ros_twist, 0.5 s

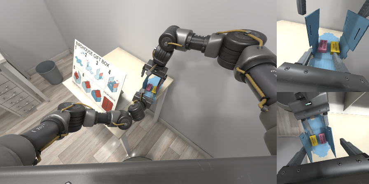R 604 -100 117, 9 17 -98, 46 86 19, 110. L 576 -74 22, 85 -34 -40, -44 -88 -18, 66. Base. Camera 121 -2 692, 57 -2 -82, -4 -100 0

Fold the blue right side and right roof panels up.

right_twist: {linear: {x: -0.006, y: -0.010, z: -0.057}, angular: {x: -0.28, y: 0.16, z: 0.00}}
right_gripper: {position: 0.094}
left_twist: {linear: {x: -0.008, y: 0.006, z: 0.006}, angular: {x: 0.00, y: 0.00, z: 0.00}}
left_gripper: {position: 0.066}
cmd_vel: {linear: {x: 0.000, y: 0.000}, angular: {z: 0.000}}
